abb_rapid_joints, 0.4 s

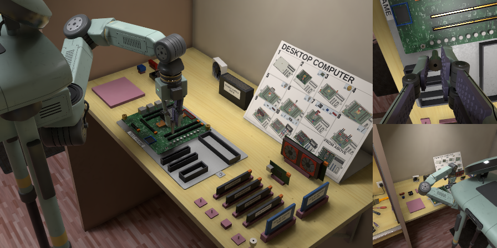R joints -59 108 67 130 61 95 -155, 543 -71 966, 0 -1 -100, 98 -19 0, 15. Torso joints 619. Base. Camera -71 -976 1761, 48 65 -60, 80 -59 0
MoveAbsJ [-58.6,108.0,66.5,130.0,61.0,94.6,-155.4], vmax, fine, tool0;
g_MoveTo 15.2;
Set_torso [619.2];
Set_base [0.0,0.0,0.0];

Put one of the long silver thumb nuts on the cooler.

MoveAbsJ [-73.5,104.3,68.0,129.0,64.8,96.9,-155.5], vmax, fine, tool0;
g_MoveTo 8.4;
Set_torso [620.3];
Set_base [-0.2,0.0,0.0];
